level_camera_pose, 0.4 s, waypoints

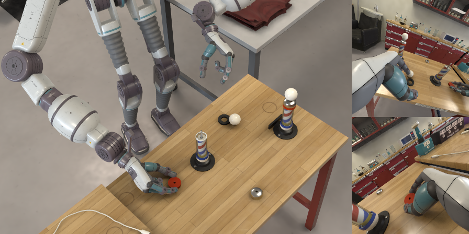R -110 1549 992, 88 47 6, 7 0 -100, 24, tips 22 27 153, 23 87 155, 9 55 81. L 53 1420 1375, -33 64 -69, -90 0 43, 39, tips 22 -17 154, 21 -98 155, 9 -54 93. Base. Camera 1565, -5 77 64, 100 6 0
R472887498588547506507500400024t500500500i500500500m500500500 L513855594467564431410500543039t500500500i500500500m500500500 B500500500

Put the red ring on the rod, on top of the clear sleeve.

R464887511585547523525501403009t500506499i500495499 Lt500501500i500499500m500499500 B501500500
